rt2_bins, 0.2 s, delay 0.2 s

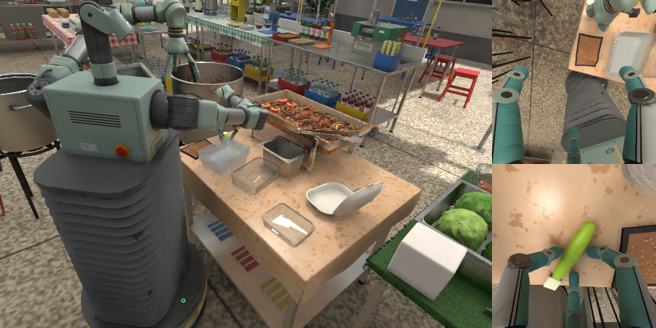R 551 -261 717, 0 0 -100, -31 95 0, 47, tips 0 -31 147, 27 15 147, -28 16 147. L 447 -74 1066, 0 0 -100, 0 -100 0, 142, tips 0 82 147, 71 -41 147, -71 -41 147. Camera -740 -488 1449, 82 7 -56, 12 -99 5

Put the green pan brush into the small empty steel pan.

0 128 129 133 128 128 128 173 128 128 128 128 128 128 129 127 128 128 128 128 128 128 128 0 128 128 128 128 128 128 128 128 128
